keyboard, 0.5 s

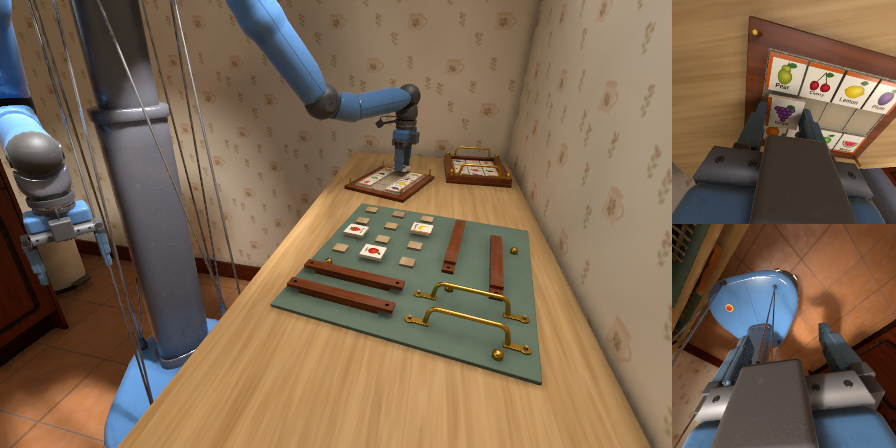R -500 397 607, 0 100 0, -77 0 -63, 94. L 228 383 1230, -1 100 -1, -53 -1 -85, 47. Base. Camera 1233, 0 44 90, 100 0 0

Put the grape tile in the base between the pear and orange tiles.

L> f6 w9 e2 x3
